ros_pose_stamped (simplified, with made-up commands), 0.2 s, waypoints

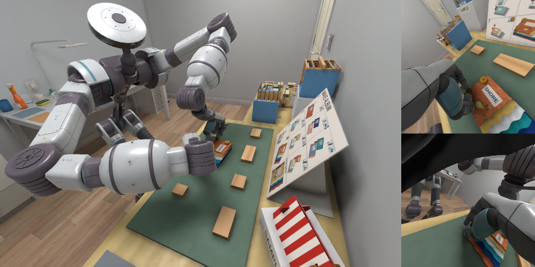R 645 -123 37, -30 30 -91, -63 65 42, 5, tips 21 45 154, 29 71 155, 6 71 154. L 665 24 43, 0 -5 -100, -9 -99 5, 5, tips 24 -38 133, 27 -73 135, 9 -54 90. Camera 1048 -542 506, -54 65 -53, 80 60 -7
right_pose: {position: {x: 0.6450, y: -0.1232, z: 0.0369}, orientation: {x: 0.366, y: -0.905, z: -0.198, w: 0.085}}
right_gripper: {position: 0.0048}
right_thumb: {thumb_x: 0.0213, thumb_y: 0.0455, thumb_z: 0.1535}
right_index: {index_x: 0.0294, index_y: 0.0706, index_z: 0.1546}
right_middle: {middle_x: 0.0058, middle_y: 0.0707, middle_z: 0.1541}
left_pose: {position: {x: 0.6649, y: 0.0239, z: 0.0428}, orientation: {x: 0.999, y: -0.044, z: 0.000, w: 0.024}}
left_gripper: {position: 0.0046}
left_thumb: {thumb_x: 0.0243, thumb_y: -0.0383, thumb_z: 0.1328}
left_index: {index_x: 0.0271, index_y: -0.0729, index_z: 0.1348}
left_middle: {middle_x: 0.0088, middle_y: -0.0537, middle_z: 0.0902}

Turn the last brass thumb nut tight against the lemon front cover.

right_pose: {position: {x: 0.6451, y: -0.1231, z: 0.0369}, orientation: {x: 0.365, y: -0.906, z: -0.198, w: 0.085}}
right_thumb: {thumb_x: 0.0215, thumb_y: 0.0455, thumb_z: 0.1536}
right_index: {index_x: 0.0294, index_y: 0.0701, index_z: 0.1547}
right_middle: {middle_x: 0.0058, middle_y: 0.0698, middle_z: 0.1540}
left_pose: {position: {x: 0.6651, y: 0.0237, z: 0.0427}, orientation: {x: 0.997, y: -0.072, z: 0.000, w: 0.024}}
left_gripper: {position: 0.0000}
left_thumb: {thumb_x: 0.0262, thumb_y: -0.0577, thumb_z: 0.1234}
left_index: {index_x: 0.0308, index_y: -0.0542, index_z: 0.1240}
left_middle: {middle_x: 0.0088, middle_y: -0.0537, middle_z: 0.0863}
